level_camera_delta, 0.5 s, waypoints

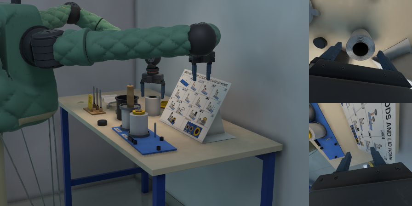R 216 416 2144, 0 100 0, 94 0 35, 58. L -9 590 2531, 0 100 0, 91 0 -42, 108. Base. Camera 697, 0 24 97, 100 0 0

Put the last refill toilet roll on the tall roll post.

R500500500501500501500 L500530500500500500500 B500500500
